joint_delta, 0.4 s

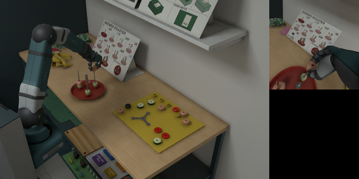R joints -15 25 106 9 27, 633 187 158, 3 29 -96, 99 -10 0, 28, tips 15 24 124, 24 68 125, 6 68 125. Torso joints 659. Base. Camera -461 -941 1081, 66 49 -57, 60 -80 0

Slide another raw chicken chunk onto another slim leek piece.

R499572518410500485t499507498i500496499m500496499
